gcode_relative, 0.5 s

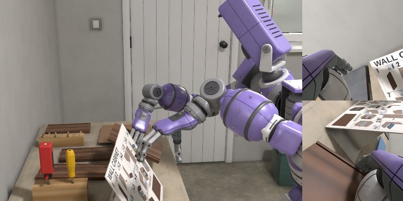R 558 -267 122, 37 -22 -90, 20 97 -15, 96, tips 15 -19 120, 21 112 120, 4 111 124, -12 112 118. L 517 322 324, 25 8 -97, -93 -25 -26, 96, tips 15 12 123, 21 -106 124, 4 -106 125, -13 -107 122. Base. Camera 622 1324 791, -8 -95 -29, -100 9 -1

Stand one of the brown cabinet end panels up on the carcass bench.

T1 G91 G1 X24.8 Y-30.2 Z24.8 A-7.3 B-16.5 C-8.8 S96.0
T1 M100 (thumb) -1.4 -2.0 -1.0
T1 M100 (ring) 0.5 -3.2 1.3
